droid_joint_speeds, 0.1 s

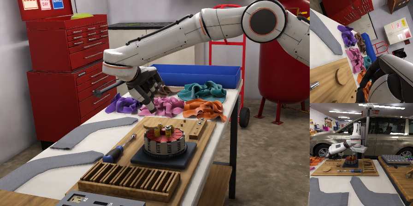R joints -20 51 61 -86 99 43, 755 31 115, -26 -47 -85, 68 -71 18, 1, tips 25 50 155, 26 82 157, 9 63 96, -14 59 85, -30 58 77. Torso joints 453. Base. Camera 11 933 506, 61 -74 -30, -78 -63 -4

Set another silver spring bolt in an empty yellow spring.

[-0.12, -0.26, 0.22, 0.29, 0.44, 0.89, 1.00, 0.000, 0.000, 0.000, 0.000, 0.000, 0.000, 0.000, 0.000, 0.000, 0.000, 0.000, 0.000, 0.000, 0.000, 0.000, 0.000, 0.000, 0.000, 0.00]
